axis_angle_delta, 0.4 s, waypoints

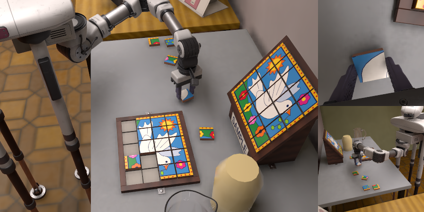R 586 -280 32, 0 0 -100, -100 -5 0, 50. Base. Camera 89 -1083 960, 29 62 -73, 90 -43 -1

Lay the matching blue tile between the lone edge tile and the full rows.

position: -4.2 -3.5 3.0; rotation: 0.07 -0.01 -1.00 17.4; gripper: 4.6
base: -0.1 0.0 0.0
